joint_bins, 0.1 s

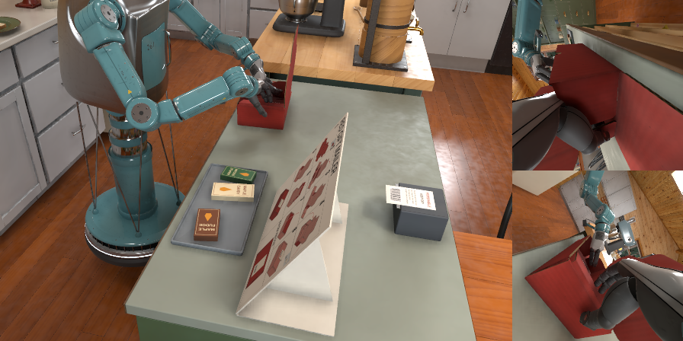R joints 43 25 -25 93 77 -68 -71, 560 -95 71, 41 30 -86, -6 95 30, 50, tips 15 14 124, 21 82 125, 4 76 125. L joints 37 35 -47 111 22 -42 -42, 569 114 31, 81 12 -57, -14 99 0, 0, tips 16 -31 123, 21 -43 123, 5 -45 123. Torso joints 261. Base. Camera 795 -1454 739, -15 82 -56, 98 21 4

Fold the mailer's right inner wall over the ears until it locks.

130 128 124 128 120 128 130 112 128 128 127 128 127 127 128 128 127 128 128 128 128 128 128 128 0 128 128 128 128 128 128 128 128 128 128 128 128 128
